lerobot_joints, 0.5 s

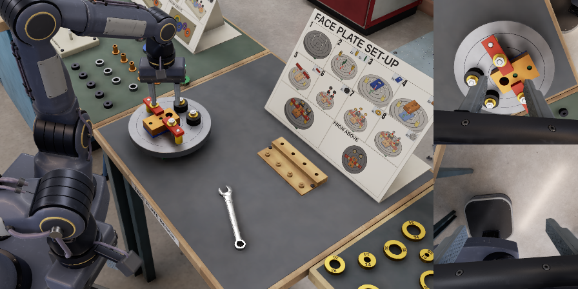R joints -5 8 16 86 -21 94 21, 399 -199 310, 0 0 -100, 0 -100 0, 110. L joints -78 25 -136 118 7 63 -131, 228 417 169, 0 0 -100, -94 -34 0, 50. Torso joints 508. Base. Camera 728 -518 1046, -25 66 -70, 94 35 -1
{"right_j1.pos": -5.1, "right_j2.pos": 8.1, "right_j3.pos": 16.3, "right_j4.pos": 85.8, "right_j5.pos": -20.9, "right_j6.pos": 93.9, "right_j7.pos": 21.4, "right_grip.pos": 100, "left_j1.pos": -77.8, "left_j2.pos": 25.3, "left_j3.pos": -135.6, "left_j4.pos": 118.0, "left_j5.pos": 7.4, "left_j6.pos": 63.1, "left_j7.pos": -130.5, "left_grip.pos": 46, "t1.pos": 508.1, "forward.pos": 0.0, "left.pos": 0.0, "turn_left.pos": 0.0}

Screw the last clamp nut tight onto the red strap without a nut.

{"right_j1.pos": -5.1, "right_j2.pos": 8.1, "right_j3.pos": 16.3, "right_j4.pos": 85.6, "right_j5.pos": -20.9, "right_j6.pos": 94.0, "right_j7.pos": 21.4, "right_grip.pos": 100, "left_j1.pos": -65.5, "left_j2.pos": 32.2, "left_j3.pos": -137.0, "left_j4.pos": 115.2, "left_j5.pos": 16.4, "left_j6.pos": 69.7, "left_j7.pos": -103.2, "left_grip.pos": 100, "t1.pos": 507.5, "forward.pos": 0.1, "left.pos": 0.0, "turn_left.pos": 0.0}
